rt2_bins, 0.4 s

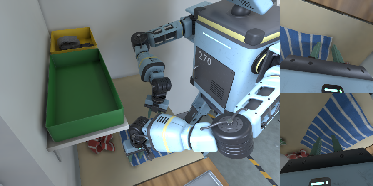R 376 -5 877, 12 1 -99, -78 62 -9, 34. L 535 147 828, 9 -2 -100, 100 1 9, 37. Base. Camera 669 521 1553, -29 -71 -65, -93 36 1

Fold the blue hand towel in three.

0 151 117 124 125 129 160 177 128 128 125 129 131 128 169 128 128 128
